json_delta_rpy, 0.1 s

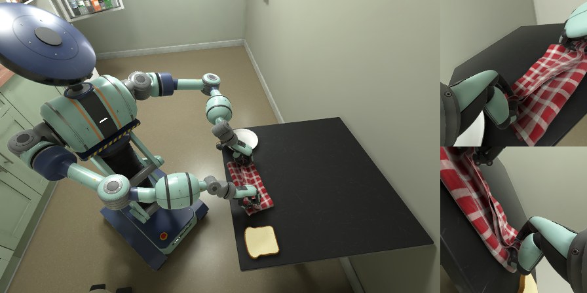R 721 177 19, 52 -4 -85, 44 87 22, 0, tips 18 37 106, 19 50 108, 7 45 63, -10 43 56. L 564 329 11, 8 -13 -99, -85 -53 0, 0, tips 18 -37 106, 20 -51 108, 6 -45 63, -10 -43 56. Camera 884 -186 826, -44 50 -75, 78 62 -5

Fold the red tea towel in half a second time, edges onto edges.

{"right": {"position": {"x": 0.8, "y": 0.7, "z": 1.0}, "rotation": {"roll": 0.1, "pitch": -0.6, "yaw": 0.0}}, "left": {"position": {"x": 0.8, "y": 1.1, "z": 0.6}, "rotation": {"roll": 0.0, "pitch": 0.0, "yaw": 0.2}}}
